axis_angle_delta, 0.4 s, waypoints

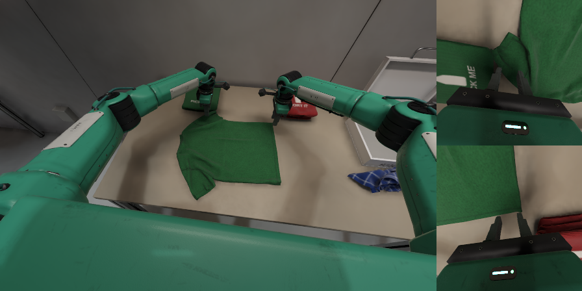R 732 -180 867, 1 0 -100, 100 5 1, 35. L 755 152 862, 0 0 -100, -100 -1 0, 35. Base. Head 8 55. Camera 129 10 1475, 56 8 -82, 14 -99 0

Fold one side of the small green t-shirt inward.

right position: 1.2 0.2 -3.8; rotation: -0.14 0.27 0.95 0.2
left position: -0.2 -0.1 -3.4; rotation: -0.07 -0.98 0.18 0.2
base: 0.0 0.0 0.0
